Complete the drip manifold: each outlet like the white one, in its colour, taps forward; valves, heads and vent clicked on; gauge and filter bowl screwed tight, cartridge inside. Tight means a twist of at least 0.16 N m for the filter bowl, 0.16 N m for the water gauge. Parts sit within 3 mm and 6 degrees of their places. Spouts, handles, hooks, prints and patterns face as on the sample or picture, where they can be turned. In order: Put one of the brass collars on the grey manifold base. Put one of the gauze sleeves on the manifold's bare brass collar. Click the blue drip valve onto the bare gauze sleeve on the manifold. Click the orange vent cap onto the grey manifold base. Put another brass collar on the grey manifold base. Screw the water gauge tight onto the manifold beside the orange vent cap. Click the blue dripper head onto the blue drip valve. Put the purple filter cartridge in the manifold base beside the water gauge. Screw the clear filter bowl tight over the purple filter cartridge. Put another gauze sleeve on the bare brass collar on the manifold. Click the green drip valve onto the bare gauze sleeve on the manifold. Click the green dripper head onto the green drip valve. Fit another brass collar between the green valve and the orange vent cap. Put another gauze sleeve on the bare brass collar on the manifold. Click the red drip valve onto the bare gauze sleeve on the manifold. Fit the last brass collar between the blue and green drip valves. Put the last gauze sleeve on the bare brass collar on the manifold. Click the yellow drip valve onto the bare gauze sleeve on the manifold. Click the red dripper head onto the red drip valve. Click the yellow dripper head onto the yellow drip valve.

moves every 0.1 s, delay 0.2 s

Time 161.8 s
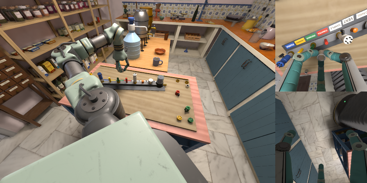C549 R626576194500600500452500588142t500418647i571541647m429541647e601539132 L465601398500600499600500509018t500517646i515492647m485491646e416554350 E561548

L487521494
L495514493
hold
hold
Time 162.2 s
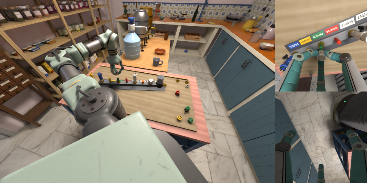C549 R627576194500600500452500588142t500418647i571541647m429541647e601539132 L459609398500600500600500509018t500517646i515492647m485491646e412557346 E561548

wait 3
L499504499i490507495m509507496
L498510499
L498514499
L498515499
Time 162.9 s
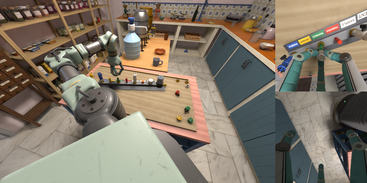C549 R626576194500600500452500588142t500418647i571541647m429541647e601539132 L459610398500600500600500509018t500517646i515492647m485491646e412557346 E561548

L499513499
L499512499
L499514499e501509500
L500517499
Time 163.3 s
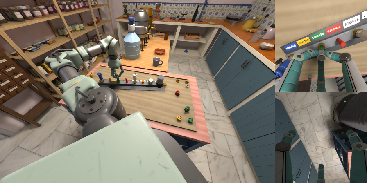C549 R626576194500600500452500588142t500418647i571541647m429541647e601539132 L459616398500600500600500509018t500517646i515492647m485492647e412558346 E561548

L500518499
L500516499
L499510499
L499505498t500493497i493505496m507505496
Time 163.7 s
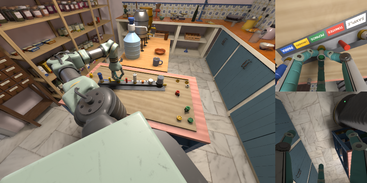C549 R626576194500600500452500588142t500418647i571541647m429541647e601539132 L459622398499600499600501509018t500517646i515492647m485492647e412561346 E561548

Lt500498499i498502499m502502499
Lt500501500i501500500m499500500
L500498499t500502500i502499500m498499500
Lt500503500i503498500m497498500
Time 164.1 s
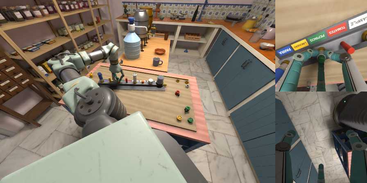C549 R626576194500600500452500588142t500418647i571541647m429541647e601539132 L459625398500600500600500509020t500518647i515492647m484491647e412562346 E561548

Lt500504500i503498500m496498500
Li504498500
Li502498500
hold
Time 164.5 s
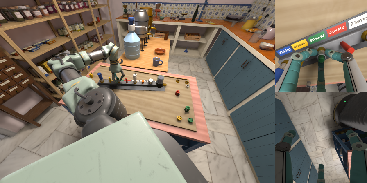C549 R626576194500600500452500588142t500418647i571541647m429541647e601539132 L459624398500600500600500509027t500522647i519490647m481489647e412561346 E561548

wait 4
L500499499
hold
hold
L500488498t500503500i503499500m497498500
L500476498
L501460498
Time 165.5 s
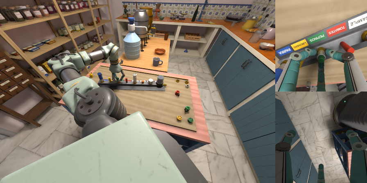C549 R626576194500600500452500588142t500418647i571541647m429541647e601539132 L459624398500600500600500509030t500523647i520488647m480489647e412561346 E561548

L504451497500501500500t500503500i503498500m498498500e502488503
L517451490500505500500t500503500m498498500
L533459482500509500500m498499500
L546474475500513501500
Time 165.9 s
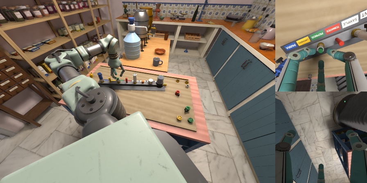C549 R627577194500600500452500588142t500418647i571541647m429541647e601539132 L461609397500600500600500507038t500527647i523487647m477486647e412558347 E561548

L554486472500515500500
L557496470500516500500e526499522
L557501469500517500500
L557503469500517500500
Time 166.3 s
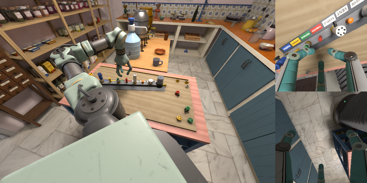C549 R626577194500600500452500588142t500418647i571541647m429541647e601539132 L479603388499600500599501490040t500529647i524486647m475486647e419555353 E561548

L557502469500517499500
L557503469499516499500
L557503469499516500500
L557504469500517500500
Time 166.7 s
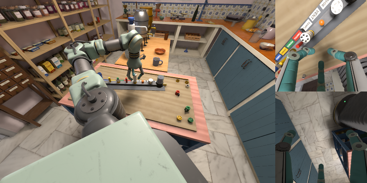C549 R626576194500600500452500588142t500418647i571541647m429541647e601539132 L499604377499600501595501469040t500529647i524486647m475486647e431553361 E561548

L558503469500517500500
L557503469500517499500e558493519
L557503469499517499500e562492516
L557503469500517499500
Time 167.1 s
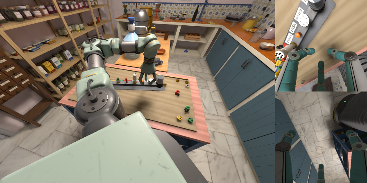C549 R626576194500600500452500588142t500418647i571541647m429541647e600539132 L520605366499600501587501450040t500529647i524486647m475486647e450551369 E561548

L557504470500516499500
L557503470500516499500
L557503470500516499500
L557503470500517500500
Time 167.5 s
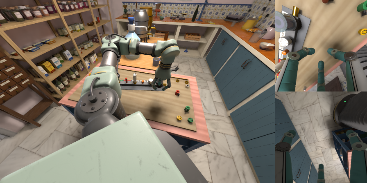C549 R626576194500600500452500588142t500418647i571541647m429541647e600539132 L540607356499600500575501434040t500529647i524486647m475486647e472549373 E561548

L557503469500517500500
L557504469500517500500
L557505470500517499500
L556507470500517499500
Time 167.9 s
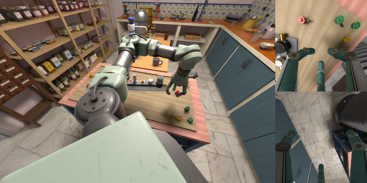C549 R626576194500600500452500588142t500418647i571541647m429541647e600539132 L561609345499600501560501420040t500529647i524486647m475486647e496548371 E561548

L554510471500516499500
L544515476500513499500
L532520483500510499500
L513522491
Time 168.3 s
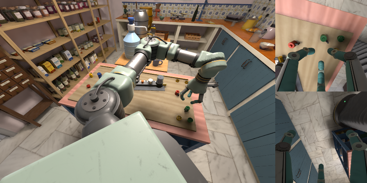C549 R626576194500600500452500588142t500418647i571541647m429541647e600539132 L580613335499600501543501410040t500529647i524486647m475486647e516550364 E561548

L500521497
L493514501
hold
hold
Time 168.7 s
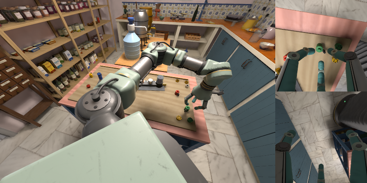C549 R626576193500600500452500588142t500418647i571541647m429541647e600539132 L583620332500600501538501408040t500529647i524486647m475486647e520554362 E561548

L499499500
hold
hold
hold
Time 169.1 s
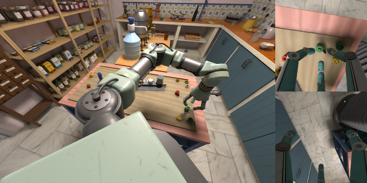C549 R626576193500600500452500588142t500418647i571541647m429541647e600539132 L583621333500600501538501408040t500529647i524486647m475486647e519554362 E561548

hold
L498499501
hold
L498499501
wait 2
L498508503
L498518505
L498526505
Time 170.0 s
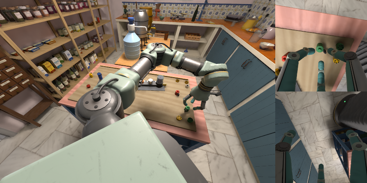C549 R626576193500600500452500588142t500418647i571541647m429541647e600539132 L583621333500600501538501408040t500529647i524486647m475486647e519555363 E561548

L499528503t500495500i496503500m505502500
L499523501i495503500m505503500
L499517500t500494500m505503500
L499509500t500494500i495503500m505503500
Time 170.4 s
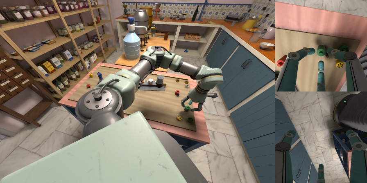C549 R626576193500600500452500588142t500418647i571541647m429541647e600539132 L582630334500600501539501408037t500526647i523487647m477487647e519560362 E561548

Lt500495500i495503500m505503500
Lt500495500i495503500m505503500
Lt500498499i498501499m502501499
Lt500495497i493504496m507504496
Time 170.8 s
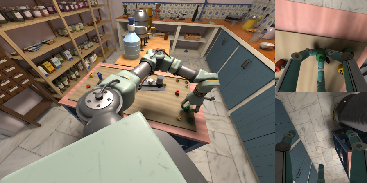C549 R626576193500600500452500588142t500418647i571541647m429541647e600539132 L583633334500600501539501408025t500520647i518490648m482490648e519562362 E561548

L498498500t500491495i488507493m512507493
L495490502500498500500t500488495i485508492m515509492
L490480504500495500500m514508493
L478472510500484500500t500489496
L465471516500472500500i486508493
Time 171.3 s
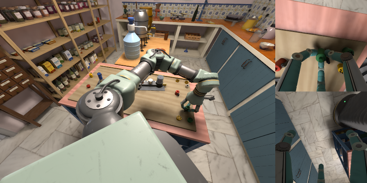C549 R626576193500600500452500588142t500418647i571541647m429541647e600539132 L581631335500600501541501409022t500519646i517490646m483490646e518560363 E561548

L453475523500460500500
L447479526499454500500
L443484527499450500500
L443486528500449500500
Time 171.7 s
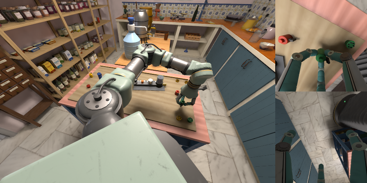C549 R626576193500600500452500588142t500418647i571541647m429541647e600539132 L567622342500600500574500433022t500519646i517490646m483490646e503557369 E561548

L442487528500449501500
L443487527500449501500
L443487527500449500500
L443488527500449500500
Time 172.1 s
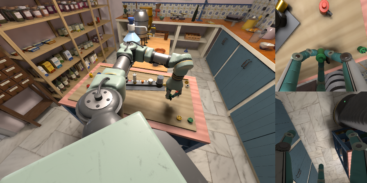C549 R626576193500600500452500588142t500418647i571541647m429541647e600539132 L548617352500600500599500489022t500519646i517490646m483490646e480557373 E561548

L442487527500449500500
L442487527500450501500
L442487527500450501500
L443488527500450501500
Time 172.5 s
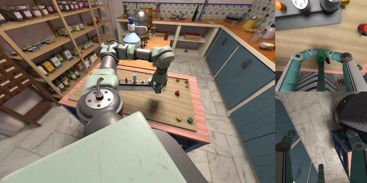C549 R626576194500600500452500588142t500418647i571541647m429541647e600539132 L527613362500600500587500550022t500519646i517490646m483490646e457555371 E561548

L443488527500449500500
L443487527500449500500
L443487527500449500500
L443487527500449501500
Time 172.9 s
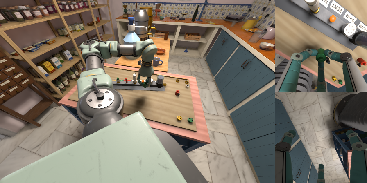C549 R626576194500600500452500588142t500418647i571541647m429541647e601539132 L507609372500600499541500591022t500519646i517490646m483490646e437552364 E561548

L443487526500449501500e463496477
L443487526500450501500e465499476
L443488527500450500500t500490495i487509493m514507493
L443488527500450500500
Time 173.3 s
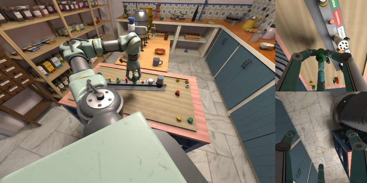C549 R626576194500600500452500588142t500418647i571541647m429541647e601539132 L488605381500600499480501598022t500519646i517490646m483490646e422550356 E561548

L443488527500449500500
L444489526501450501500
L450493523501456501500e486503487
L460498518500465501500e491505491
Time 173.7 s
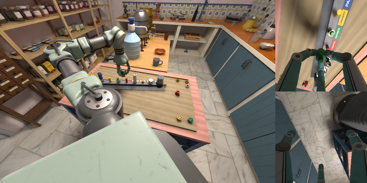C549 R626576194500600500452500588142t500418647i571541647m429541647e601539132 L468601392501600499426501567022t500519646i517491646m483490646e413549347 E561548

L479507513500478500500e497505497
L494514509e502506503
L502513504e504504504
hold
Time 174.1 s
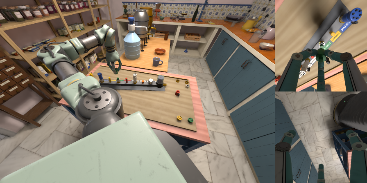C549 R627576194500600500452500588142t500418647i571541647m429541647e601539132 L458603397501600499408501540022t500519646i517491646m483490646e411551345 E561548

hold
hold
L500498499
L500499499
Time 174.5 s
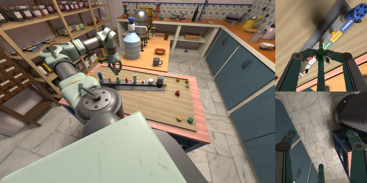C549 R626576194500600500452500588142t500418647i571541647m429541647e601539132 L458605398501600499408501540022t500519646i517491646m483490646e411551346 E561548

L500506499
L500514499500499500500
L500520499
L500520499
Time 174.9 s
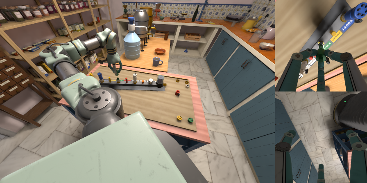C549 R626576194500600500452500588142t500418647i571541647m429541647e601539132 L459607398500600499408501540022t500519646i517491646m483490646e411552346 E561548

L499516499
L499512498
L499507499
L500504499
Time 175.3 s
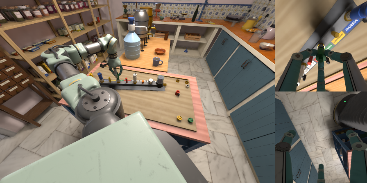C549 R626576194500600500452500588142t500418647i571541647m429541647e601539132 L459614398501600499408501539022t500519646i517491646m483490646e411553346 E561548

L500501499
hold
hold
L499502499t500481490i475513484m523514485
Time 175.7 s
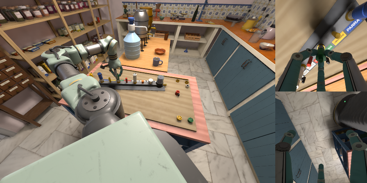C549 R626576194500600500452500588142t500418647i571541647m429541647e601539132 L459615398501600500408501539022t500519646i517491646m484490646e411554346 E561548

L499505499t500471481i464520470m535521471
L499509499t500467478i460523464m539523465
L499512499
L499515499
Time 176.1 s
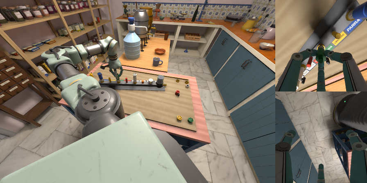C549 R626576194500600500452500588142t500418647i571541647m429541647e601539132 L459616398501600500408501539020t500517645i516490646m484491645e411554346 E561548

L499517499e501508500
L499515499m539522465
L499512499
L499508499
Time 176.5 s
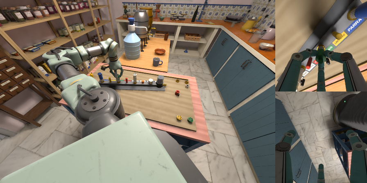C549 R627577194500600500452500588142t500418647i571541647m429541647e601540133 L459619399501600501408501539020t500517645i516491645m484491645e411556347 E561548

L498502499
L498498499
L499496499
L499495499
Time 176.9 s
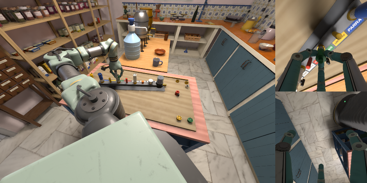C549 R627577194500600500452500588142t500418647i571541647m429541647e601540132 L459618398500600500408500539020t500517645i516490645m484491645e411556346 E561548

hold
hold
hold
Lt500483491i477514486m523513486
Lt500501500i499500500m501500500
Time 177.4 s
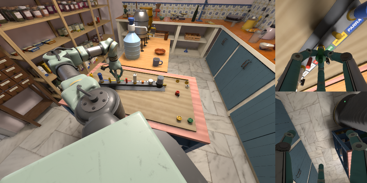C549 R626577194500600500452500588142t500418647i571541647m429541647e601540132 L459618398501600499408501539020t500517645i516490646m484491645e411556346 E561548

Lt500502500i501499500m499500500
Lt500502500i502499500m498499500
Lt500503499i502499499m498499499
Lt500505500i504498499m496498499
Lt500505501i505498500m495497500
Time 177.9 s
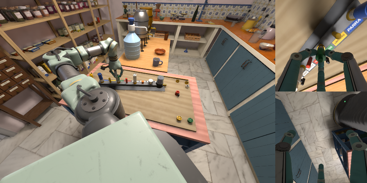C549 R626577194500600500452500588142t500418647i571541647m429541647e601540132 L459618398501600500408501539026t500520645i519489647m481489646e411555346 E561548

Lt500504502
Lt500503501
hold
L499498499
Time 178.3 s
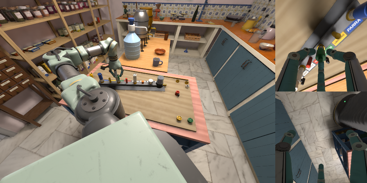C549 R626577194500600500452500588142t500418647i571541647m429541647e601540132 L459617398501600500408501539037t500526646i524487646m477486646e411555346 E561548

L499497499t500501500
L500491499
L500483498
L506473494501502500500
L516464488500505500500
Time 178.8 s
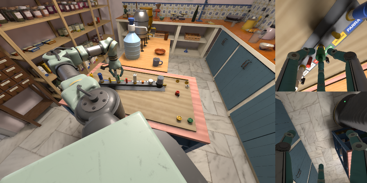C549 R626577194500600500452500588142t500418647i571541647m429541647e601540132 L459616398501600500408501539038t500527646i524487646m476486646e411555346 E561548

L530466479500511500500
L543476470500516500500e513496512
L551490464500520500500e516503516
L555500461500521500500
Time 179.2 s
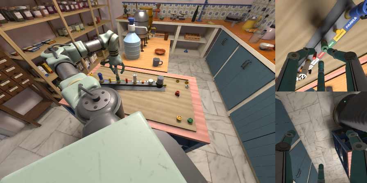C549 R627577194500600500452500588142t500418647i571541647m429541647e601540132 L466605394501600500411501546039t500528646i524487646m476486646e413551348 E561548

L556504461500522500500
L556506461500522500500
L556507461500522500500
L555507461499521500500
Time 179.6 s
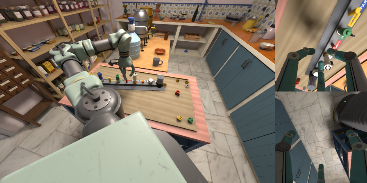C549 R626576194500600500452500588142t500418647i571541647m429541647e601539132 L485604380500600500426500568039t500528646i524487646m476486646e421552355 E561548

L555507461499521499500
L555507461499521499500
L556507461500522499500
L556507462500522499500
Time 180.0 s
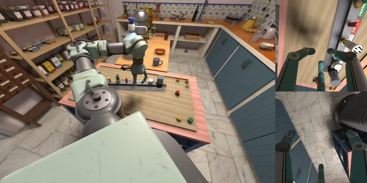C549 R626576194500600500452500588142t500418647i571541647m429541647e601539132 L505607367500600500447500584039t500528646i524487646m476486646e437552364 E561548

Re501501501 L556507462500522500500e568502520
L555507461500521500500e571502516
L555507461500521500500e573500512
L555507461500521499500e573503506
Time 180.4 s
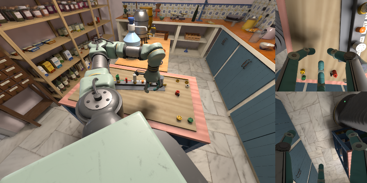C549 R626576194500600500452500588142t500418647i571541647m429541647e601539132 L525610353500600500471500596039t500528646i524487646m476486646e460553372 E561548

L555507462500522499500
L556507462500522499500
L555507462500522499500
L555507462500521499500
